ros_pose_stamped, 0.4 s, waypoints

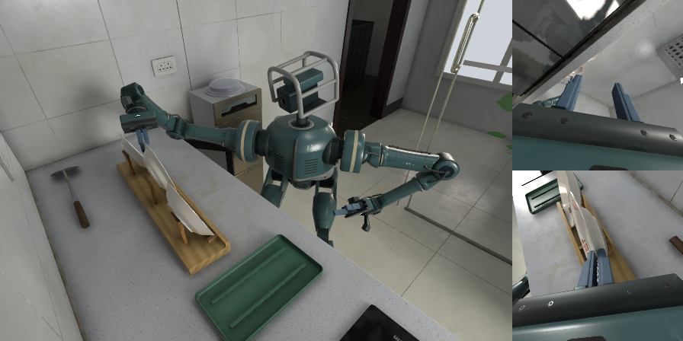R 403 -455 577, 63 47 -62, 61 -79 2, 4. L 219 202 279, 68 -63 36, 19 63 75, 50. Base. Camera 1084 137 1057, -78 -24 -58, -28 96 -3
right_pose: {position: {x: 0.4030, y: -0.4553, z: 0.5771}, orientation: {x: -0.850, y: -0.295, z: -0.415, w: 0.135}}
right_gripper: {position: 0.0039}
left_pose: {position: {x: 0.2191, y: 0.2023, z: 0.2794}, orientation: {x: 0.422, y: 0.374, z: 0.079, w: 0.822}}
left_gripper: {position: 0.0498}
base: {forward: 0.0000, left: 0.0000, turn_left: 0.000}

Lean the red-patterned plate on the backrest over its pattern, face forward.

right_pose: {position: {x: 0.4108, y: -0.4604, z: 0.5591}, orientation: {x: -0.861, y: -0.274, z: -0.394, w: 0.165}}
right_gripper: {position: 0.0005}
left_pose: {position: {x: 0.2189, y: 0.2024, z: 0.2794}, orientation: {x: 0.421, y: 0.375, z: 0.080, w: 0.822}}
base: {forward: 0.0000, left: 0.0002, turn_left: 0.000}
